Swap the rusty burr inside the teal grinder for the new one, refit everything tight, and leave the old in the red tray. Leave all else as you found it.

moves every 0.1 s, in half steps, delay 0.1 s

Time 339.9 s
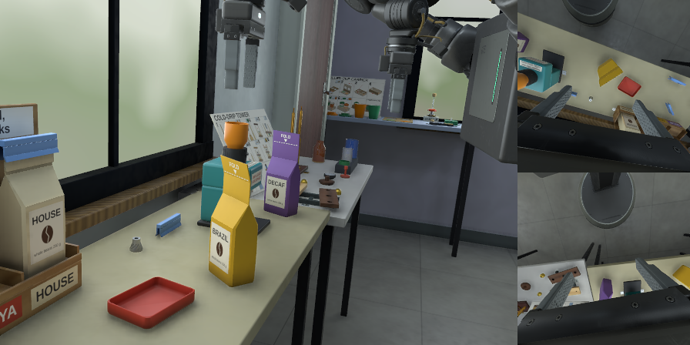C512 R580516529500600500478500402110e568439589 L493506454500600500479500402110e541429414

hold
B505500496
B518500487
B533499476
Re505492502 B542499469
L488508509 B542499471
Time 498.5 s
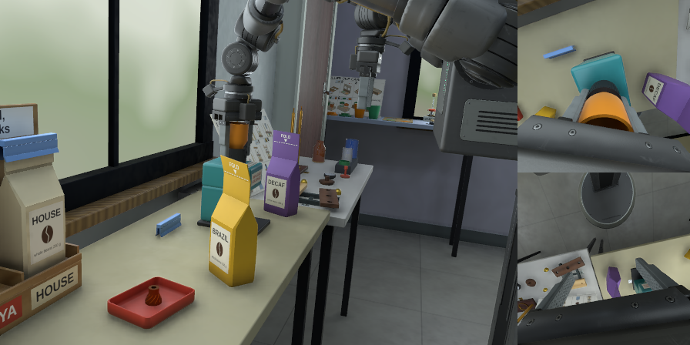C512 R565516540500600500469500405110e562433601 L489548523500600500577500563054e510449470

L499500503500580500500
L499500503500580500500e497504499
L501500502500580500500
L501500502500578500500e497504499
L501500502500580500500
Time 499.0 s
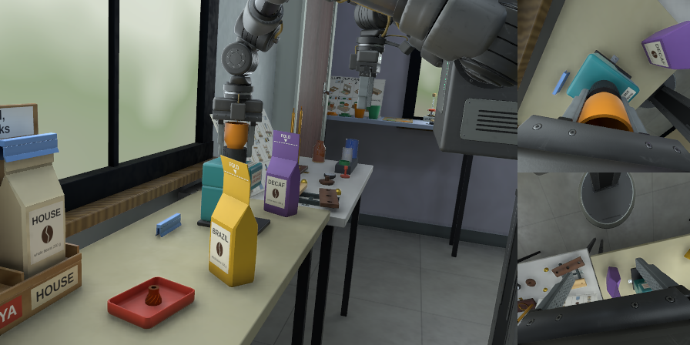C512 R565516540500600500469500405110e562433601 L489548523500600500600500501054e510449470

L501500502500582500500e501500502
L500500500500486500500e499502498
hold
hold
hold
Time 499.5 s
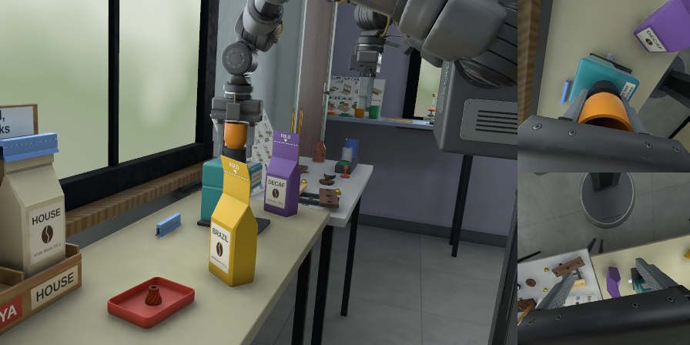C512 R565516540500600500469500405110e562433601 L489548523500600500599500484054e509449470

hold
L500500500500498500500
L500500500500504500500
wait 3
L500500500500518500500
L500500500500528500500
L500500500500528500500e500500500
hold
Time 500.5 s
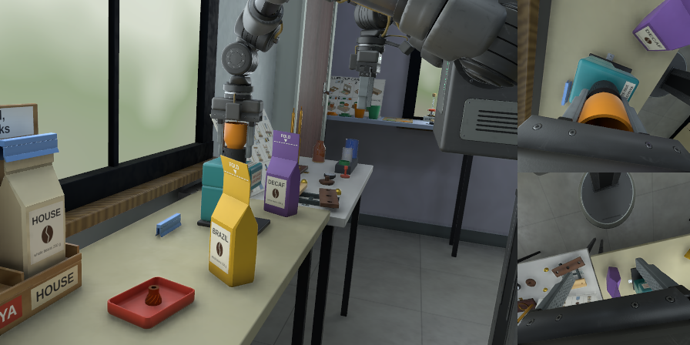C512 R565516540500600500469500405110e562433601 L489548523500600500598500479054e510448470

hold
hold
L502500499500510500526
hold
hold
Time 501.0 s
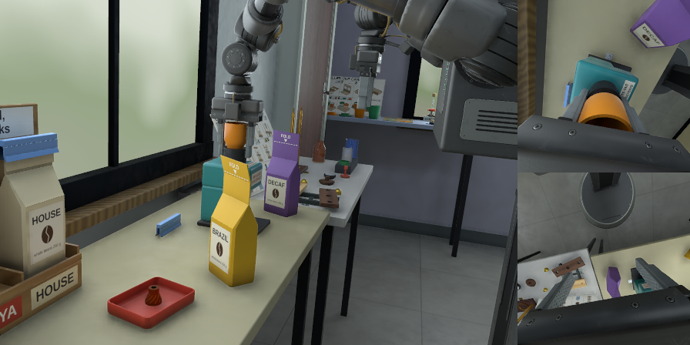C512 R565516540500600500469500405110e562433601 L489548523500600500597500475054e509449470

L499498498
hold
hold
L500494500
L500480500
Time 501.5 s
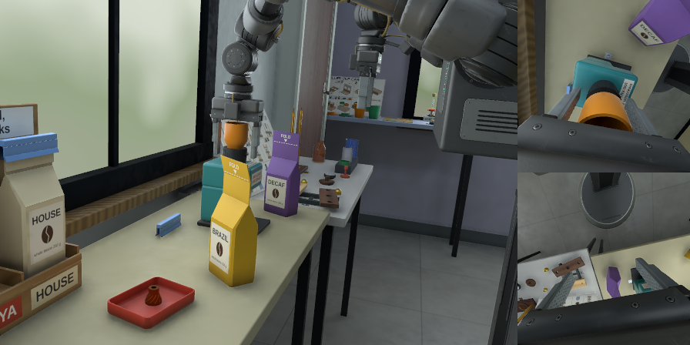C512 R565516540500600500469500405110e562433601 L489548523500600500596500471080e509449470

L500458500
L500432500
L500414500
L500406500
L513414499
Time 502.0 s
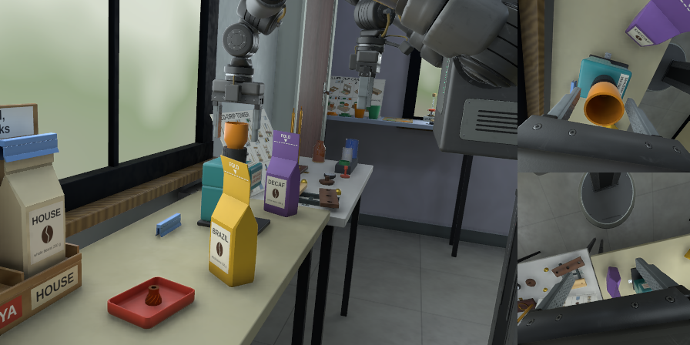C512 R565516540500600500469500405110e562433601 L489535523500600500596500471080e512441468

L532426494
L555446490
L573466486
L572484485
L556494488
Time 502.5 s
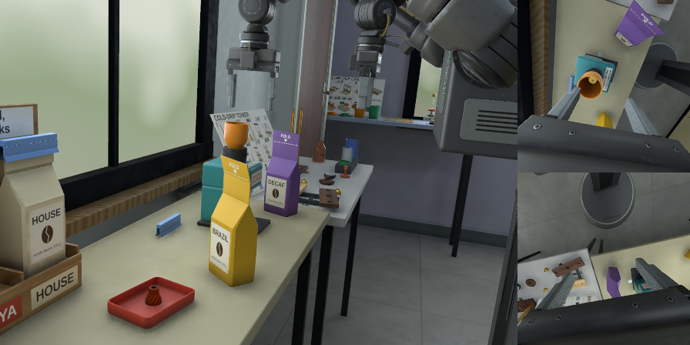C512 R565516540500600500469500405110e562433601 L498519521500600500596500471080e518429463

L532498494
L514500498
hold
hold
hold
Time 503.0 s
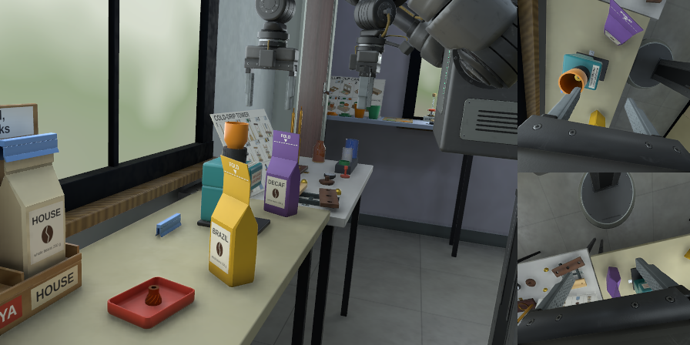C512 R565516540500600500469500405110e562433601 L506518519500600500596500471080e518427460

hold
hold
hold
hold
hold
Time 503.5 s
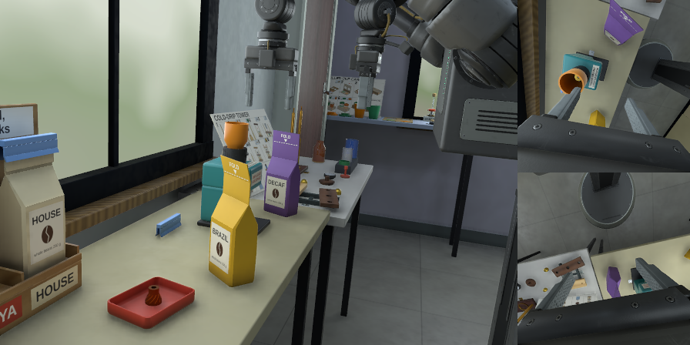C512 R565516540500600500469500405110e562433601 L506518519500600500596500471080e518427460

hold
hold
hold
hold
hold
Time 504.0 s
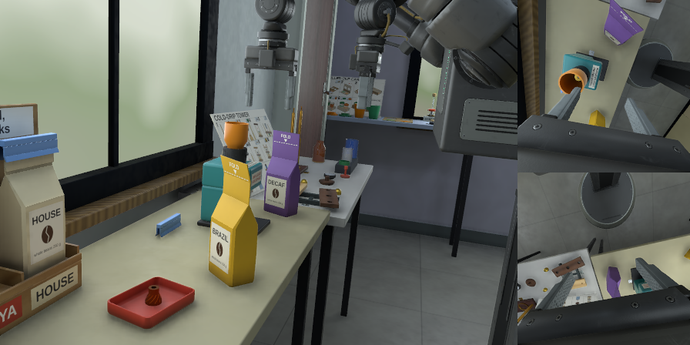C512 R565516540500600500469500405110e562433601 L506518519500600500596500471080e518427460

done
